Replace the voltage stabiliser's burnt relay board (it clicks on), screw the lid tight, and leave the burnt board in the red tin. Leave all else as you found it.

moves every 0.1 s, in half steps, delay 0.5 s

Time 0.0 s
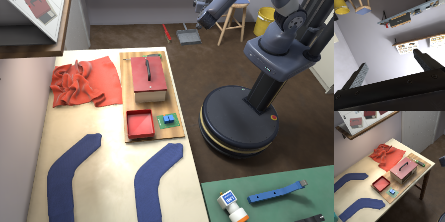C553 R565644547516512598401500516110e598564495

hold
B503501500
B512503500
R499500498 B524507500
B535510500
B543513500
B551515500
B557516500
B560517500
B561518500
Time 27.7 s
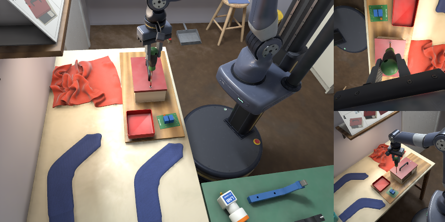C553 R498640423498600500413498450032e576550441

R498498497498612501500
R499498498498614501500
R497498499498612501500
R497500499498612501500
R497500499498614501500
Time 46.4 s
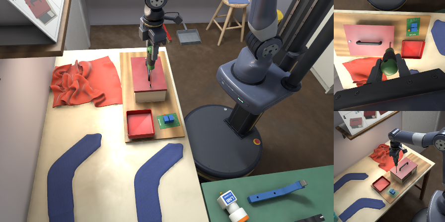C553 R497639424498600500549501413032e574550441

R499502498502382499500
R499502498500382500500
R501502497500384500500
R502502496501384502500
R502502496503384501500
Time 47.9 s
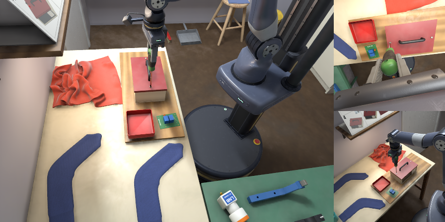C553 R497639422497600500447499585032e575550440

R503504505502384499500
R503504505502384499500
R501504506502384499500
R501504506502392499500
R500504504502432499500
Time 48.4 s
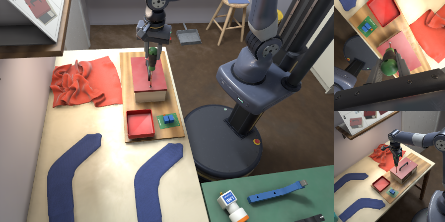C553 R498639423498600500400498493032e575550441

hold
R501504502500496500500
hold
hold
R502492499
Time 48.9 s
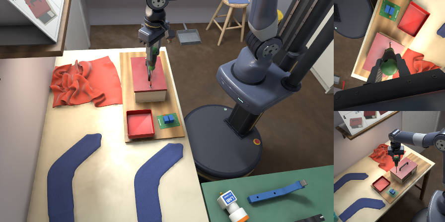C553 R498639424498600500447499415032e575550441

R503482501502506499500
R507476507500530500500
R514474515498556501500
R518480522500580500500
R520488525500596500500
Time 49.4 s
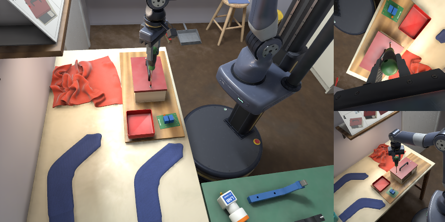C553 R498639424498600500449499414032e576550441

R517492527500602500500
R512492528500602500500
R509494530500604500500
R507496531500604500500
R504496530500602500500
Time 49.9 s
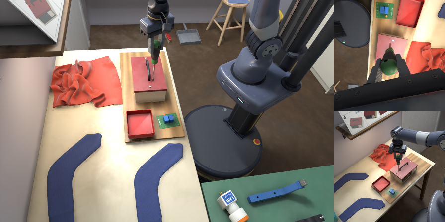C553 R501634428498600500410498457032e581548443

R501496532501602502500
R501498532501602502500
R499498533499602503500
R498498532499604503500
R498500532500602500500
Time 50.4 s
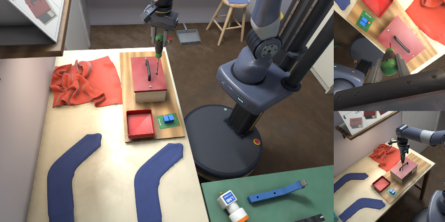C553 R503633436499600500414499551032e583547446

R497500533500602500500
R498500534501604502500
R497498533501604502500
R497498533501602502500
R497500533499602503500
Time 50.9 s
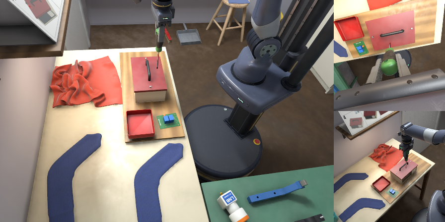C553 R503632445498600501494499600032e584547448

R495500531499602503500
R495500531501602502500
R494500532501602502500
R492500529499604503500
R491502527499602503500
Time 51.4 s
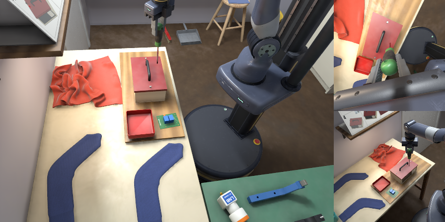C553 R502633454498600502580501560032e583547450

R488502526501602502500
R483504527501604502500
R481506523501602502500
R478506521499600503500
R478508518499592503500
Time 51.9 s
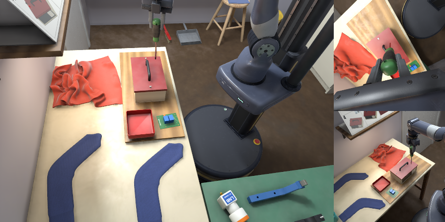C553 R500633462498600502594502467032e580548452

R481506514501578502500
R490504506501546502500
hold
hold
R500498500500500500500
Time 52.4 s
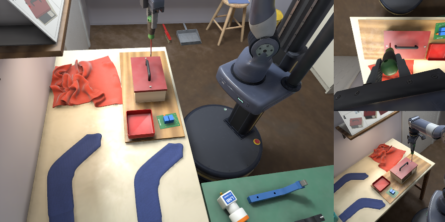C553 R494635468499600502528502404032e574550454

hold
R501500502
R497506507498500501500
R490514511496500505500
R492516510
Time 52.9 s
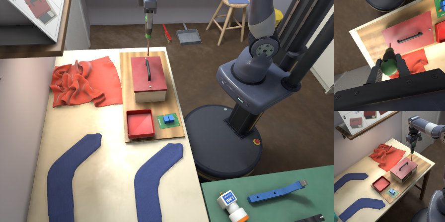C553 R492635469499600502508502400032e573551455

R498512504
R500508500
R502506499
R502506499
R500508500500492500500
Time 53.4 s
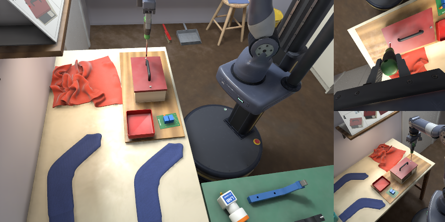C553 R491638471497600500508501400032e571552456

R500506500500452500500
R499504503502410499500
R498502501502390499500
R498502501502386499500
R497504499502386499500
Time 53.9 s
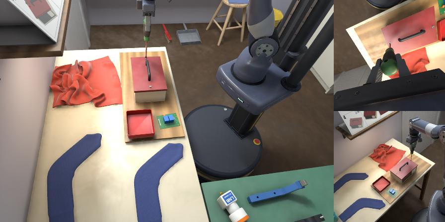C553 R490640471496600500511501401032e570552456

R497504499503386498500
R499504498504386500500
R499504498503386501500
R499502498502386499500
R499504498503386498500
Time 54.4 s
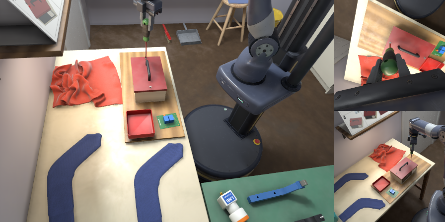C553 R490640471496600500588503453032e570553456

R501504497503386501500
R503504498503384501500
R503504498503386501500
R501504497504386500500
R501504497504384500500
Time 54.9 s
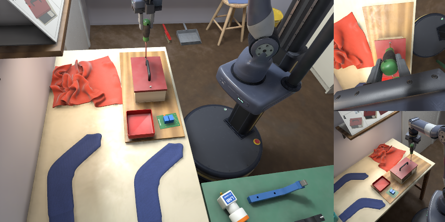C553 R489640470497600500583503555032e569553456

R502504499503386501500
R504504500503388501500
R504504500503388501500
R504504500503386501500
R504504502503384501500
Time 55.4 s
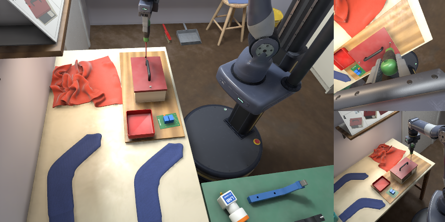C553 R489640469497600500489499599032e569553456

R504504502503384501500
R504504502503392501500
R501504502502434499500
R500504500500476500500
hold
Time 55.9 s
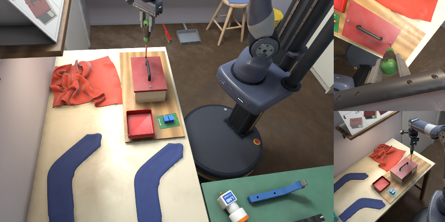C553 R490640469496600500408497538032e570552456

hold
R500496500
R500488500498508501500
R500488500498548501500
R500494500498590501500
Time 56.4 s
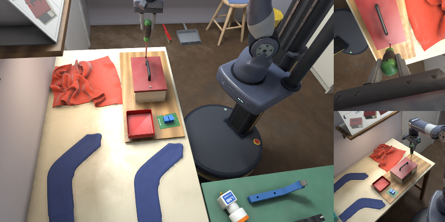C553 R491640470497600500401497488032e570552456

R499498498498610501500
R497498499497612499500
R497498499497612499500
R498500501498612501500
R498500501498614501500
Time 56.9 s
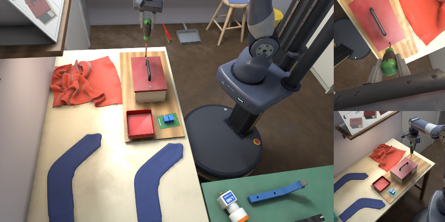C553 R490639469496600500403496524032e571552456

R498498501497612499500
R499498503496614500500
R500500504498614501500
R500500504498614501500
R499498503498614501500
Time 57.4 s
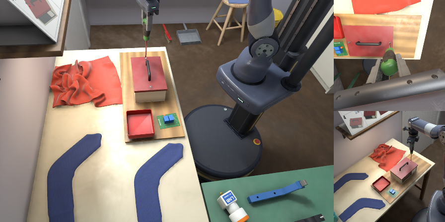C553 R490639469496600501474498597032e570552456

R500498504498612501500
R502498503498614501500
R504498502497612502500
R504498502497614502500
R504500502497612499500
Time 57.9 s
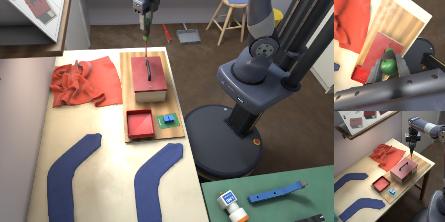C553 R489639470496600501573502568032e570553456

R505500501497614499500
R504500500498614501500
R506500499498614501500
R506502499498614501500
R503502498498606501500
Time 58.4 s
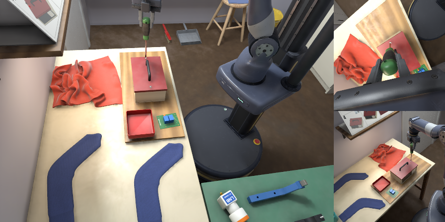C553 R490639471497600500595503468032e570552456

R502504499498564501500
R502506499500514500500
R501506502500456500500
R498504501502410499500
R498504501502390499500
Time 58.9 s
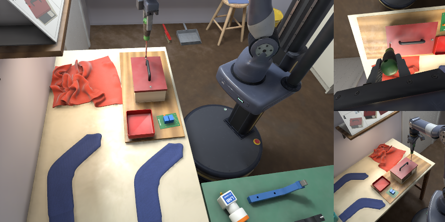C553 R491639471496600501519501402032e571552456

R498504501503386498500
R498502501503388498500
R497504499503386498500
R497504499502386499500
R499504498502384499500
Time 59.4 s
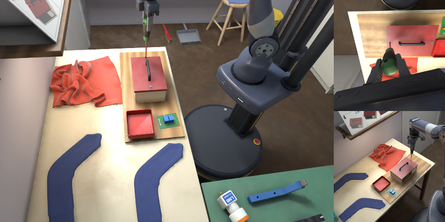C553 R490640471496600500561503421032e570552456

R499504498503384501500
R501504497504386500500
R501504497504386500500
R501504497503386501500
R502504499502384499500
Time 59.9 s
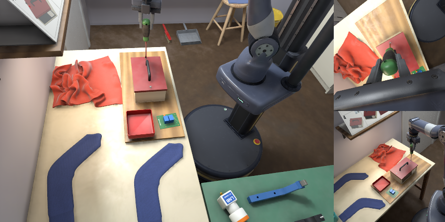C553 R489640471496600500599503516032e569553456

R501504497504386500500
R503504498504386500500
R503504498503384501500
R504504500503386501500
R504504500503386501500
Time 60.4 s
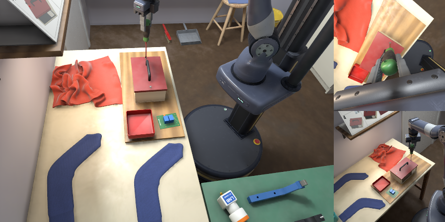C553 R489640470496600500532501595032e569553456

R503504501503386501500
R503504501502384499500
R504504502502384499500
R504504502503394501500
R503504501503434501500
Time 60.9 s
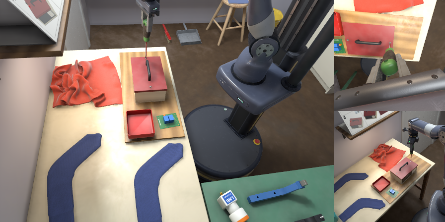C553 R490640469496600500432497573032e570552456

R500504500500476500500
hold
hold
R503496501
R503488501500508500500
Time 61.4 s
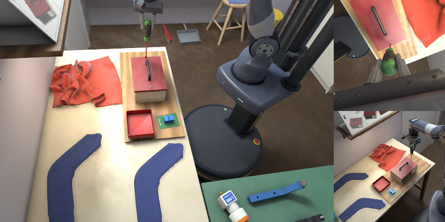C553 R491640469496600500401496490032e571552456

R500488500498548501500
R497494499498592501500
R497498499498610501500
R497500499497612499500
R497500499497612499500
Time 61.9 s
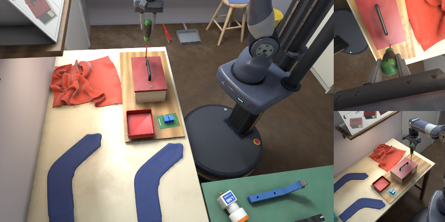C553 R491639470497600500401497490032e571552456

R498498501498614501500
R498498501498614501500
R498498501497612502500
R499500503496612500500
R500498504497612499500
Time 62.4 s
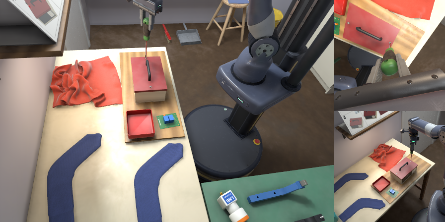C553 R490639469497600500436498577032e570552456

R500498504498614501500
R499498503498614501500
R502500503498614501500
R502500503497614499500
R504498502498614501500
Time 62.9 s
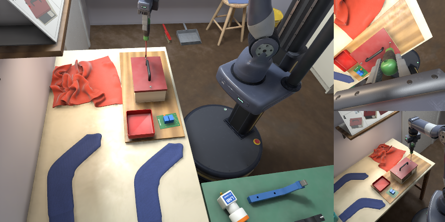C553 R489639470497600500537501593032e570553456

R504498502498614501500
R505498501497614502500
R505500501497612502500
R504500500498614501500
R504500500497614499500
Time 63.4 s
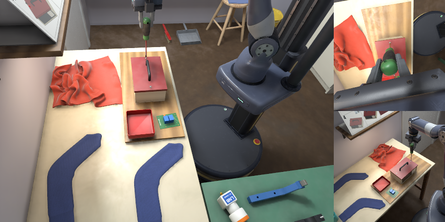C553 R489639471497600501599503511032e570553456

R504500500497612499500
R504502500498606501500
R503506498498566501500
R502506499500516500500
R498506501502456499500
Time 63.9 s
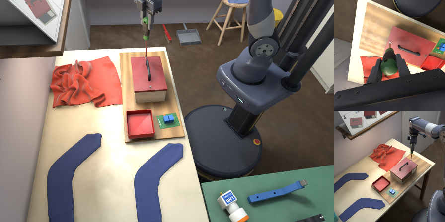C553 R490639471496600500556502417032e571552456

R498504501502410499500
R498504501502390499500
R498504501503386501500
R497504499503386501500
R497504499503386498500
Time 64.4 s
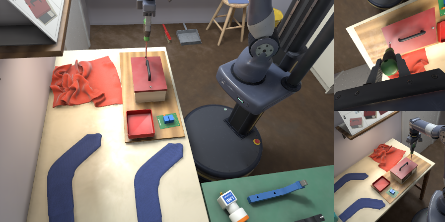C553 R490640471497600500524501403032e570552456

R497504499503386498500
R499504498502384499500
R499504498503386501500
R501504497503384501500
R501504497504384500500
